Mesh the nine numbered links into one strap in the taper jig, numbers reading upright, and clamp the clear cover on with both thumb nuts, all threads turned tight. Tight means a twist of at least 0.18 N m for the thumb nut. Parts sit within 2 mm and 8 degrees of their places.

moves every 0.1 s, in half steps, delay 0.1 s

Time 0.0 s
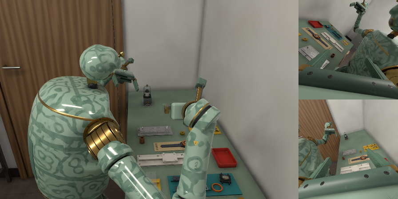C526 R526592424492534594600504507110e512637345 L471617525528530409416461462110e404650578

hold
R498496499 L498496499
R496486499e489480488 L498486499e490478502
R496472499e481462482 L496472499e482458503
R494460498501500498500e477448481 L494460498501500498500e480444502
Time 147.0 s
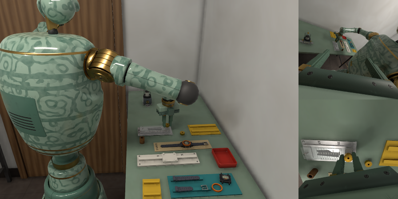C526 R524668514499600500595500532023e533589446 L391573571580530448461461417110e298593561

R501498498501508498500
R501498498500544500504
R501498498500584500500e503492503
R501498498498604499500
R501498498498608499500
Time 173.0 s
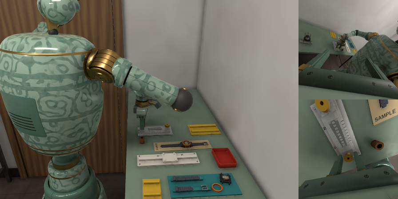C526 R491669512500600500498500400035e530600453 L391573571580530448461461417110e298593561

R500500500500392500500
R500500500500392500500
R500500500501392498500
R500498500503394500500
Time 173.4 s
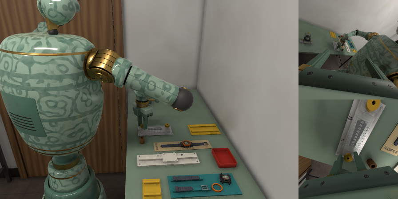C526 R491669512500600499569500427035e530599453 L391573571580530448461461417110e298593561

R500498500502394501500
R501500498500392500500
R500500500500392500500
R498500499500394500500
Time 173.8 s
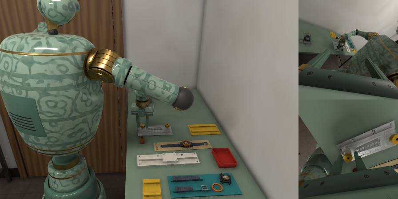C526 R491669512500600500600500497035e530599454 L391573571580530448461461417110e298593561

R498498499500394500500
R500498500502408501500
R500500500502448501500
hold
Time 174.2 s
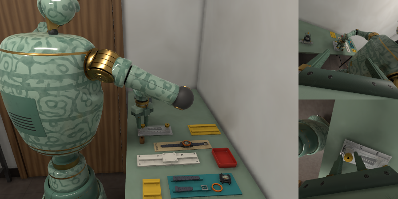C526 R491668512500600500576500565035e530598454 L391573571580530448461461417110e298593561

hold
R501498498500500500482
hold
hold
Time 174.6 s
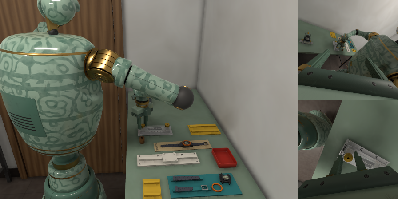C526 R491669512500600500571500570025e530598454 L391573571580530448461461417110e298593561

hold
R500500500500516500492
R500500500500556500500
R500500500498592499500
